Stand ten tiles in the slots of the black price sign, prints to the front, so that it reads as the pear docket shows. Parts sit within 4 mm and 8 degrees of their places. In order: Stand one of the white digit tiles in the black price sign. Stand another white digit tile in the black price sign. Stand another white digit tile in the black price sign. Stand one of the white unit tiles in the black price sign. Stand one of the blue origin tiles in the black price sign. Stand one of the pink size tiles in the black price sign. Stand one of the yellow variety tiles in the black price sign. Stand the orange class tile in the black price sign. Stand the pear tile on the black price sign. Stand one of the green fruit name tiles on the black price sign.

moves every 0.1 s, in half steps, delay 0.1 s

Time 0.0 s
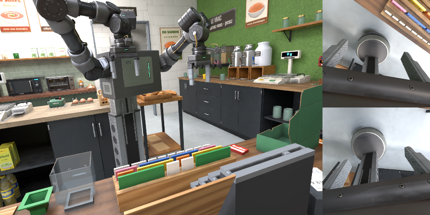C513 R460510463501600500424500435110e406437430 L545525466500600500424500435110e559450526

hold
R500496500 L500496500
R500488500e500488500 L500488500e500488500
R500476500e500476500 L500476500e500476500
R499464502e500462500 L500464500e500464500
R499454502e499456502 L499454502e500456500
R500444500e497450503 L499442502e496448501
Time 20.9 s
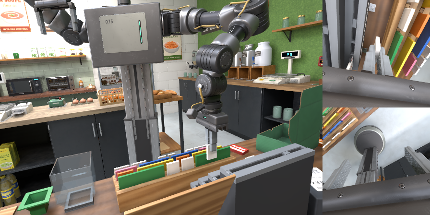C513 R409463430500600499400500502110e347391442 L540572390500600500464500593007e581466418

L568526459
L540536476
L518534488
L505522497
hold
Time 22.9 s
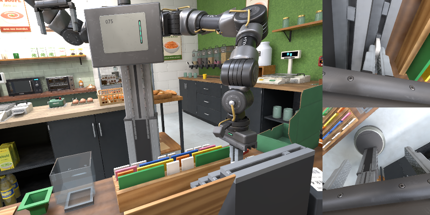C513 R409463431500600499400500502110e347391442 L555584381500600500464500593007e580472419

hold
L500500500500500500510
hold
hold
hold
hold
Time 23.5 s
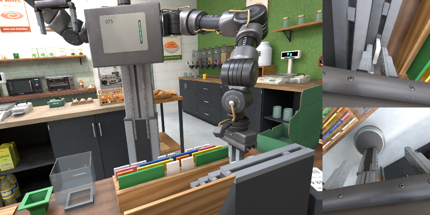C513 R409464430500600499400500502110e347391442 L554584381500600500464500593017e580472419

L500486500
L499470502
L497454510
L493452523500500500513
L484466548
L477492573
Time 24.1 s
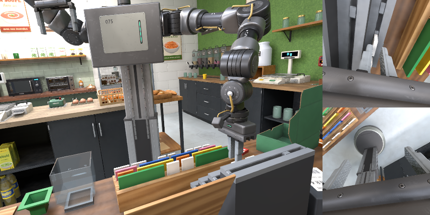C513 R409464430500600500400500502110e347391442 L554576383500600500464500593017e584467420

L473512594e526506524
L469518603e521514522
L467520609e519518522
L467520609e515524521
L467520609
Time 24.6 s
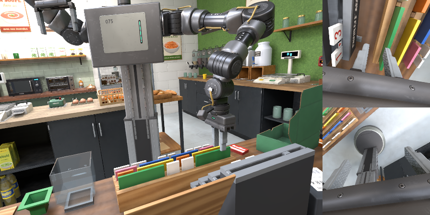C513 R409463430500600499400500502110e347391442 L547577405500600500464500593030e590469426

L467520611
L469520610
L470522606
L471532596e484548506
L476540576
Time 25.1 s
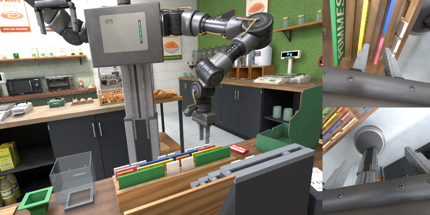C513 R409463430500600499400500502110e347391442 L539582432500600500464500593030e591478430

L484544548
L493540525
L498526506
hold
hold
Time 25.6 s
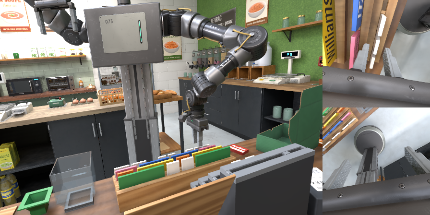C513 R409463430500600499400500502110e347391442 L536591444500600500464500593030e588487432

L500500500
hold
L500504500501500498493
L499512502
L499520502
L501528502
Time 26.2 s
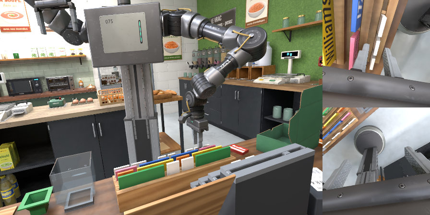C513 R409463430500600499400500502110e347391442 L536593444500600500464500593023e588488432

L502530501
L500528500
L500520500
hold
hold
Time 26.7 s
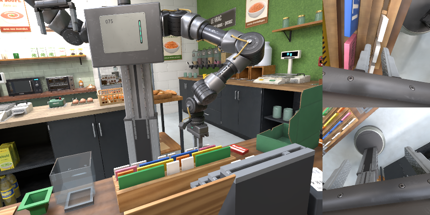C513 R409463430500600499400500502110e347391442 L536600444500600500464500593023e587492434

hold
L500500500500500500477
hold
hold
hold
hold
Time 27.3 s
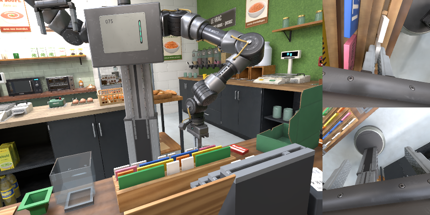C513 R409463430500600499400500502110e347391442 L536600444500600500464500593007e587492434

hold
L499492502
L499476502
L499452498e508470488
L500424492e512448479
L504406478e511434474
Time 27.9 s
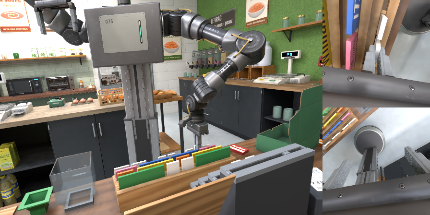C513 R409463430500600499400500502110e347391442 L536595444500600500464500593007e588490433

L506402458e510424472
L509416432e508420471
L512434408
L514452392
L514466385
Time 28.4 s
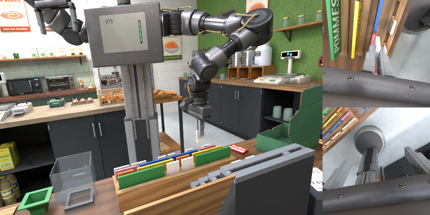C513 R409463431500600499400500502110e347391442 L537574431500600500464500593007e590472427

L514472383
L514472383e485466479
L514472385e480466476
L514472385e476470475
L515484390e468484472
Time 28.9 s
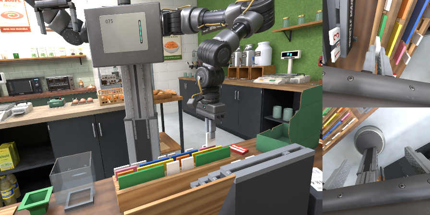C513 R409463430500600499400500502110e347391442 L541566402500600500464500593007e587462422

L513504396e461500470
L510532412e456518471
L509558438e458536478
L505568466e466544486
L504560487e477538493
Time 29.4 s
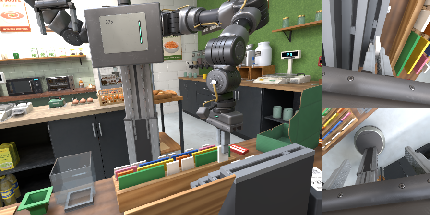C513 R409464430500600499400500502110e347391442 L544570379500600501464499593007e577464415

L501542498
L499520502
hold
L499500502499500502500
hold
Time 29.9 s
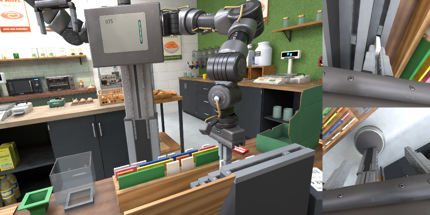C513 R409463430500600499400500502110e347391442 L544579377500600500464500593007e573470414

hold
hold
L499504502
L499508502
L499512502
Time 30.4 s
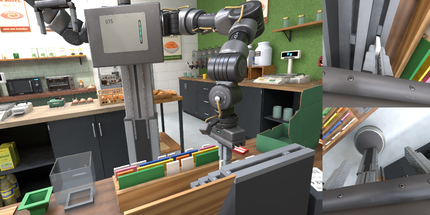C513 R409463430500600499400500502110e347391442 L544579377499600500464500593007e574470414

L500512500
L500512500
L500512500
L499512502
L500512500
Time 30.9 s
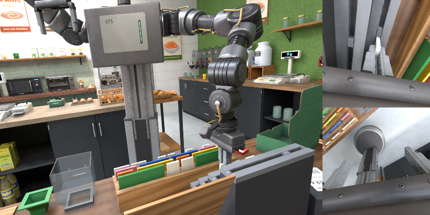C513 R409463430500600499400500502110e347391442 L544583377499600500464500593007e573472414

L500508500
hold
hold
L500502500500500500510
hold
hold
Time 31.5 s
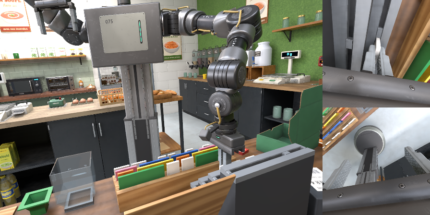C513 R409463431500600499400500502110e347391442 L544584377500600500464500593007e572473414

hold
L500492500
L500480500
L496464501
L488452505
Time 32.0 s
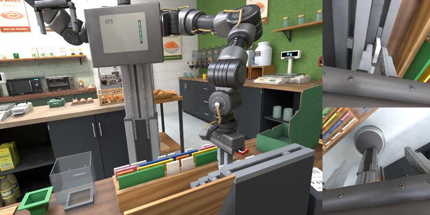C513 R409463430500600499400500502110e347391442 L544583377500600500464500593017e573473414

L471452513500500500513
L446472520
L423494530e466502480
L407508536e455508477
L398510538
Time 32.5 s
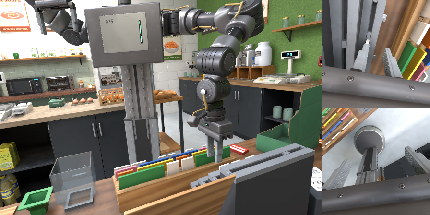C513 R410463431500600499400500502110e347391442 L535575381500600500464500593030e572468413

L395514541
L395512541
L394514543
L395512541
L397514541e416526482
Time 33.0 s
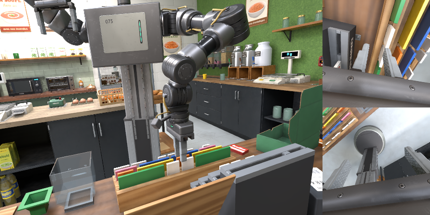C513 R409463430500600499400500502110e347391442 L509577391500600500464500593030e557474407

L395512539e411524485
L397514541e408524488
L397512541e408526495
L397514541e404526500
L397514541e401526505
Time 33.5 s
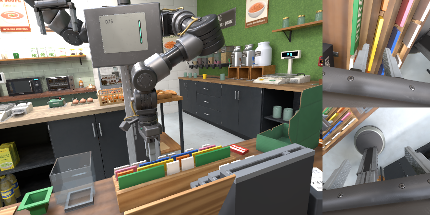C513 R409464430500600500400500502110e347391442 L483581401500600500464500593030e535480404

L397514540e402524510
L402518539e406526517
L416528532e417530522
L441538525e437530524
L467542514
